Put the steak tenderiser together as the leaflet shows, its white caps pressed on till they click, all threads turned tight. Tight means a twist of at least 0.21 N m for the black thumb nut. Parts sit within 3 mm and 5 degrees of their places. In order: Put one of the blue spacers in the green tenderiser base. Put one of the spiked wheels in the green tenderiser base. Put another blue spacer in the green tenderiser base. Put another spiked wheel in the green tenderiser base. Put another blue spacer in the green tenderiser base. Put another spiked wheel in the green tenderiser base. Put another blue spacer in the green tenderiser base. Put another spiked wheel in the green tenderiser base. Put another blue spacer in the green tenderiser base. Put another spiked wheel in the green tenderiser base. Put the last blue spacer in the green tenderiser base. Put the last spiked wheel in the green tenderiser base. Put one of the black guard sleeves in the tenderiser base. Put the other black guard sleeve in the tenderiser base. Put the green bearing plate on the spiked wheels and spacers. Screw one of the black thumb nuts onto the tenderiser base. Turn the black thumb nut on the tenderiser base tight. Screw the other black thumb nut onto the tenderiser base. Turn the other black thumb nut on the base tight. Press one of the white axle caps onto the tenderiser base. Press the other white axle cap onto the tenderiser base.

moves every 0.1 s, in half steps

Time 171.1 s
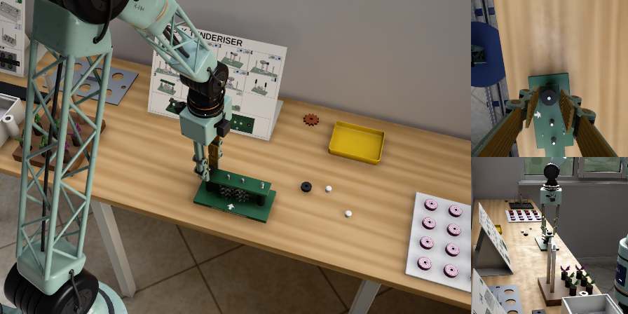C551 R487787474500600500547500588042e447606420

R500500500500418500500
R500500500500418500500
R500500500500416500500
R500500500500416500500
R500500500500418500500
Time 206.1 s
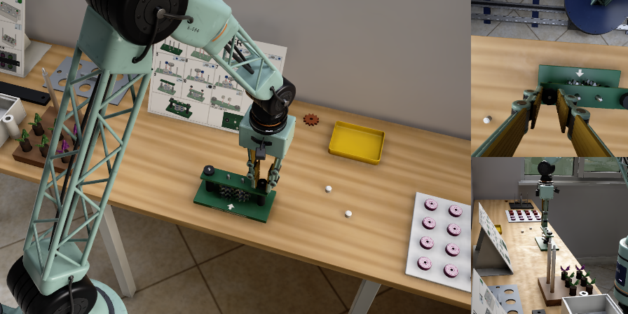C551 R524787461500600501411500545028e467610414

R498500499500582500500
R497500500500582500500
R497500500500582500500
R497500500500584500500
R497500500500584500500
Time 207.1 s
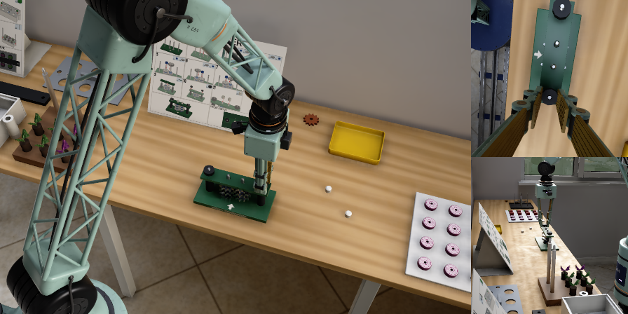C551 R525787461501600500540500592028e467610415

R496500502500582500500
R496500502500582500500
R497500503502582501500
R497500503502584501500
R497500503502584501500
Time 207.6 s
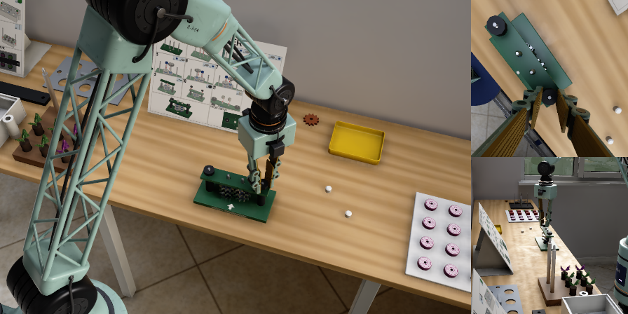C551 R524787461501600499592500539028e467610415

R497500503502582501500
R497500503502584501500
R497502503502586501500
R497502503502586501500
R497502503500586500500
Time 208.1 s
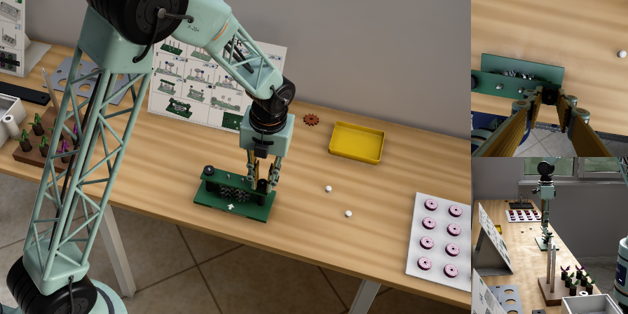C551 R524787461500600499596500471028e467611415

R499502502503572500500
R499500502503542500500
hold
hold
R500500500500500500500
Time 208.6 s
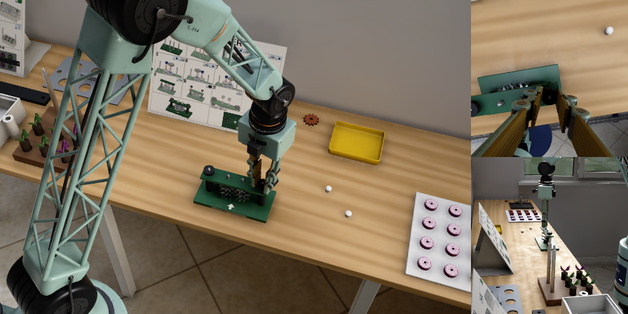C551 R524787461500600500581500441028e467610415

hold
hold
hold
R500500500500500500514
R499500502500498500500
R500500503500490500500
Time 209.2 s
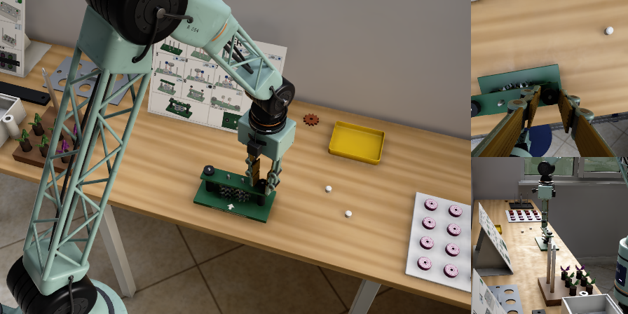C551 R524787461500600500581500441042e467610415

R500500503500462500500
R500500500500434500500
R500500500500418500500
R500500500500416500500
R500500500500414500500
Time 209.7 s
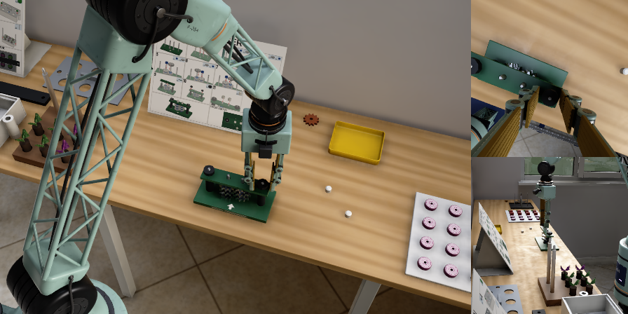C551 R524787461500600500600500500043e467610415

R500500500500414500500
R500500500500416500500
R500502500499418502500
R500500500500418500500
R500500500500418500500
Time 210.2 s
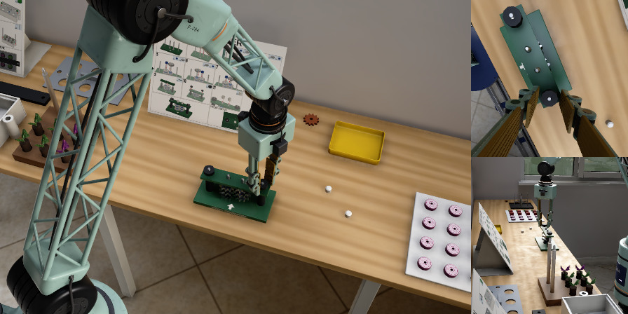C551 R524788461500600500577500564043e467610415

R501498498500418500500
R500500500500416500500
R500500500500416500500
R500500500500418500500
R500502500500418500500
